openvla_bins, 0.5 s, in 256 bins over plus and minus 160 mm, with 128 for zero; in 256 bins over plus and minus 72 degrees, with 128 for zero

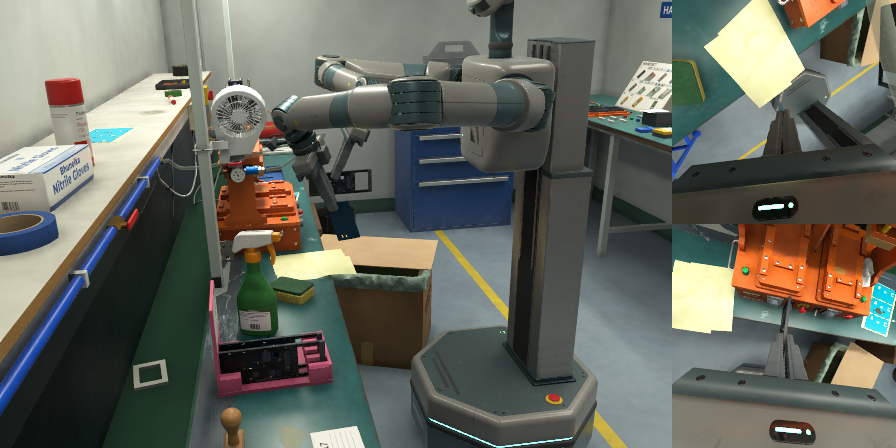R -2 -146 1772, -37 86 36, -14 -44 89, 5. L -9 -48 1516, 37 78 50, 22 -60 77, 0. Base. Camera 632, -3 -94 -33

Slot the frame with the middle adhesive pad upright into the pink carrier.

127 129 128 128 128 128 0 124 130 130 128 128 128 0 128 128 128
